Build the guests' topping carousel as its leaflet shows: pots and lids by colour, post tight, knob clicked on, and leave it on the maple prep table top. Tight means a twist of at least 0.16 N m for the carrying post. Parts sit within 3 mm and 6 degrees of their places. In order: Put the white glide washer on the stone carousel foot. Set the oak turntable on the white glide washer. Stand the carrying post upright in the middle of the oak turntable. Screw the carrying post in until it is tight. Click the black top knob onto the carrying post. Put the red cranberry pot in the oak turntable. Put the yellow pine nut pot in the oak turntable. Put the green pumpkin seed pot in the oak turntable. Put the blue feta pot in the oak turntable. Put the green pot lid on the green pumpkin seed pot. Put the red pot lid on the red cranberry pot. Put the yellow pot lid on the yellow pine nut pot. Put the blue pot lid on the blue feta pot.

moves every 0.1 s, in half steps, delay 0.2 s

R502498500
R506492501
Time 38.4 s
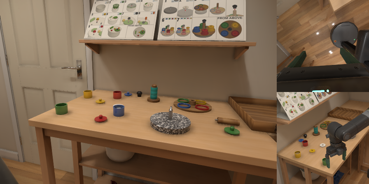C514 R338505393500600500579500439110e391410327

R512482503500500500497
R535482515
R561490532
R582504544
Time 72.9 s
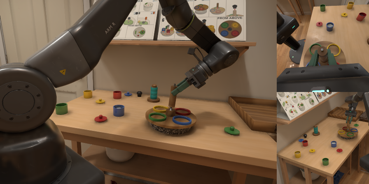C514 R535535411426566511514499599026e509442373

hold
R504500498
hold
R504500498500500498520
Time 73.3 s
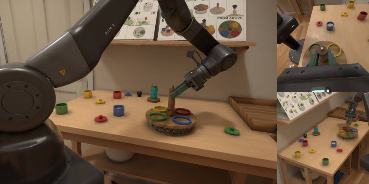C514 R535536411426567511514499599026e509442374

hold
hold
hold
hold
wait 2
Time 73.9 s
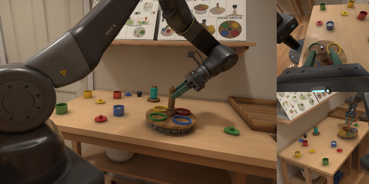C514 R536537411426567511514499599046e509443374

hold
hold
hold
R498500500499496490500
R498500498496492478500
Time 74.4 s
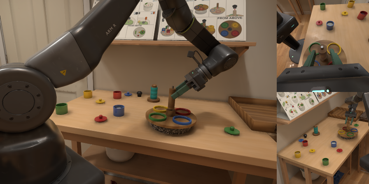C514 R536537411427568510513499599046e509442374

R496498500497488470500
R496498500497486468497
R498498500497486466500
R498498500499488464500
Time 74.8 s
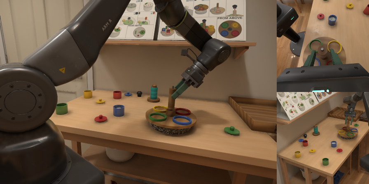C514 R536537411441581503505500600046e501436374

R498498498501486464500
R498498498501486466500
R498500500501486466500
R500498500501486464500
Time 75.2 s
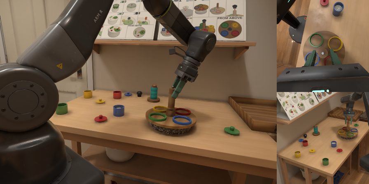C514 R536537411464593499495500600043e491429372

R500496500503486464500
R498498500505488466497
R498498498505490472500
R500498498504492478500
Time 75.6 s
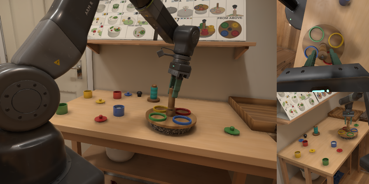C514 R536537411489599498485500599043e481423370

R500498500503494486500
hold
hold
hold
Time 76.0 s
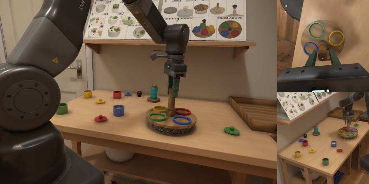C514 R536537411500600500480500598040e477420368

hold
hold
R498498498500500500473
hold
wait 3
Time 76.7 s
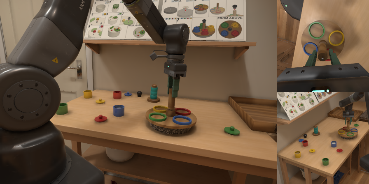C514 R536536411500600500480500598026e477420368

hold
R498500500500524500490
R498500500500566500490
R498500500500594500490
R498500500500600500500
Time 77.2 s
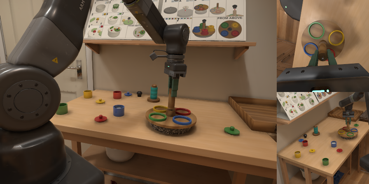C514 R536536411500600500494500600026e477420368

R498500500500602500500
R498500500500602500500
R498500500500602500500
R498500500500602500500
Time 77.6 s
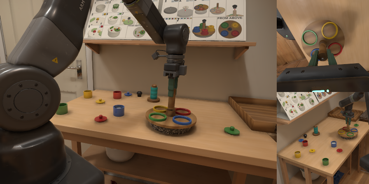C514 R536536411500600500565500576026e477420368

R498498500500602500500
R498498500500602500500
R498498500500602500500
R498498500500602500500
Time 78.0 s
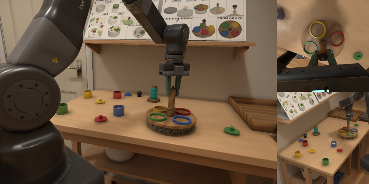C514 R536537411500600500600500509026e477421368

R498498500500602500500
R498498500502602500500
R498498500502602500500
R498498500500602500500
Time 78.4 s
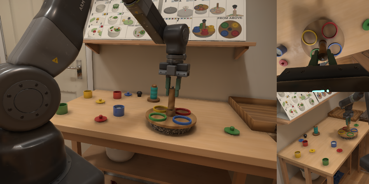C514 R536537411500600500577500436026e477420368

R498498500500602500500
R498498500502602500500
R498498500502602500500
R498498500500604500500
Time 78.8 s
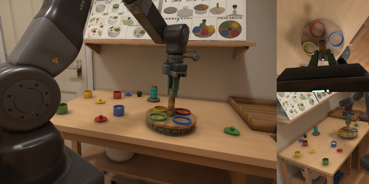C514 R536537411500600500510500401026e477421368

R498498500500604500500
R498498500500602500500
R498498500500602500500
R498498500500602500500
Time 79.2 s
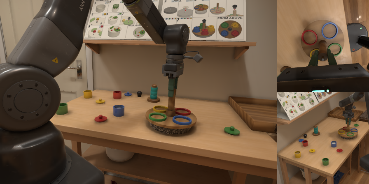C514 R536537411500600500437500422026e477421368

R498498500500602500500
R498498500500602500500
R498498500500602500500
R498498500500602500500
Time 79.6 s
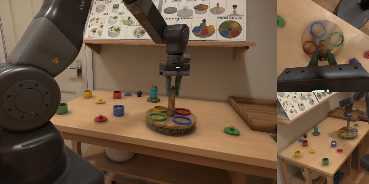C514 R536537411500600500401500488026e477421368

R498498500500580500500
R498498500500538500500
hold
hold
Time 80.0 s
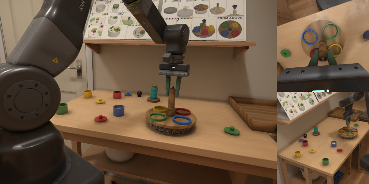C514 R536537411500600500414500550026e477421368

R498498500500500500512
hold
hold
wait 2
R498498498
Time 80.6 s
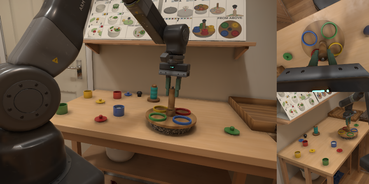C514 R536537411500600500414500552038e477421368

R498498496500492500500
R498498498500456500500
R498498498500420500500
R498498498500402500500
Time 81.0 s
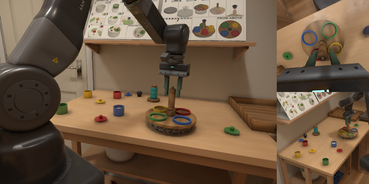C514 R536537411500600500411500546038e477421368

R498500498500400500500
R498498498500400500500
R500498500500398500500
R500498500500398500500
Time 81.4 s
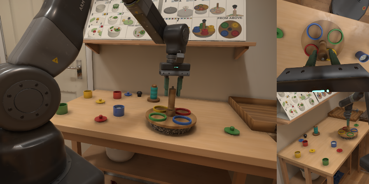C514 R536537411500600500403500475038e477421368

R498500498500400500500
R498500498502400500500
R498498498502400500500
R498498498500400500500
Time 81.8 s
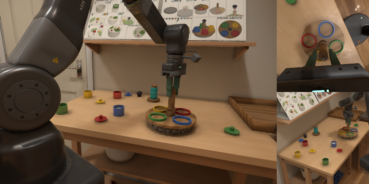C514 R536537411500600500448500415038e477420368

R498498500500400500500
R498498500500400500500
R498498498500400500500
R498498498500398500500
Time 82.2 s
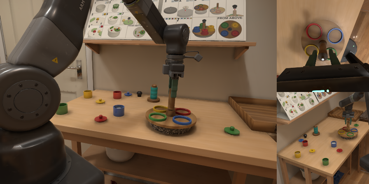C514 R536537411500600500522501402038e477420368

R498500498500398500500
R498500498500400500500
R498498498500400500500
R498498498500400498500
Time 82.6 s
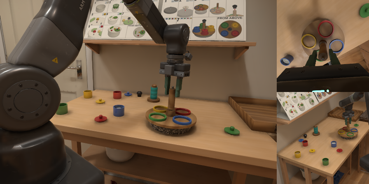C514 R536537411499600500584501445038e477421368

R500498500500400498500
R498498500500400500500
R498498500500398500500
R498500498500398500500
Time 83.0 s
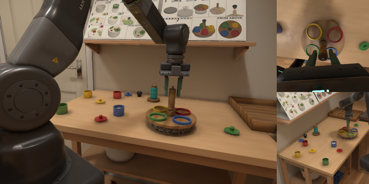C514 R536536411500600500598500518038e477421368

R498498498500406500500
R498498498500442500500
hold
hold
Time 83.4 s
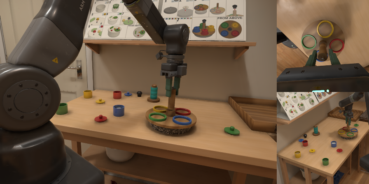C514 R536536411500600500563500578038e477421368

R500500498500500500475
hold
hold
hold
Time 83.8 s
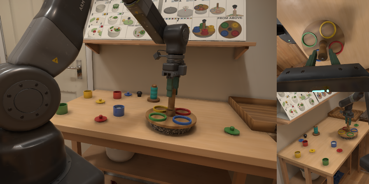C514 R536537411500600500560501580038e478421368

hold
R498498500
R498498500500508500490
R498498500500542500490
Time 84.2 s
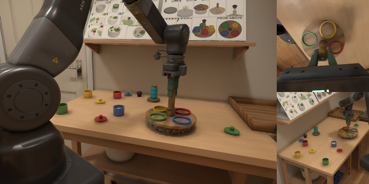C514 R536537411500600500560501580026e477421368

R498498500500580500490
R498498500500598500500
R498498500500602500500
R498498500500602500500
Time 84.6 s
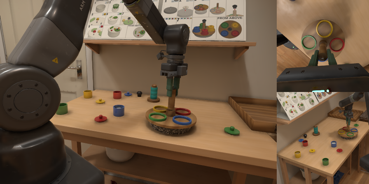C514 R536537411500600500587501549026e478421368

R498498500500600500500
R498498500500600500500
R498498500500602500500
R498498500500602500500
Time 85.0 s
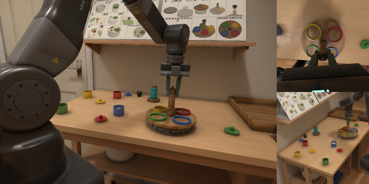C514 R536537411499600500597501475026e477421368

R498498500500600500500
R498496500500600500500
R498496500500600500500
R500496500500600500500
